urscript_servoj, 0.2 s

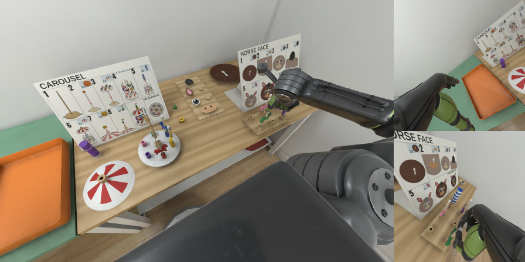R joints 116 106 -119 134 44 -98 115, 303 -499 158, 17 1 -99, 9 -100 0, 0, tips 18 35 106, 19 54 108, 6 44 65, -10 41 57, -21 40 52. L joints -34 85 83 107 92 -103 12, 329 482 397, -1 0 -100, -100 0 1, 96, tips 15 12 123, 21 -106 124, 4 -106 125, -13 -107 122, -28 -104 102. Torso joints 423. Base. Head -29 54. Camera 84 -35 582, 51 -28 -81, -48 -88 0
servoj([2.0165, 1.8429, -2.0817, 2.3423, 0.7742, -1.7189, 2.0027]) # right
rq_move(255) # right
set_thumb([0.018, 0.035, 0.106]) # right
set_index([0.019, 0.054, 0.108]) # right
set_middle([0.006, 0.044, 0.065]) # right
set_ring([-0.010, 0.041, 0.057]) # right
set_little([-0.021, 0.040, 0.052]) # right
servoj([-0.5918, 1.4805, 1.4516, 1.8658, 1.6050, -1.7901, 0.2130]) # left
rq_move(0) # left
set_thumb([0.015, 0.012, 0.123]) # left
set_index([0.021, -0.106, 0.124]) # left
set_middle([0.004, -0.106, 0.125]) # left
set_ring([-0.013, -0.107, 0.122]) # left
set_little([-0.028, -0.104, 0.102]) # left
set_torso([0.423])
set_base([0.000, 0.000, 0.0000])
set_head([-0.4985, 0.9491])

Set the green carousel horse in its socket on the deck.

servoj([2.0273, 1.8424, -2.0437, 2.3464, 0.8039, -1.7501, 1.9814]) # right
rq_move(254) # right
set_thumb([0.018, 0.038, 0.104]) # right
set_index([0.020, 0.049, 0.106]) # right
set_middle([0.006, 0.044, 0.063]) # right
set_little([-0.021, 0.041, 0.052]) # right
set_head([-0.4972, 0.9490])
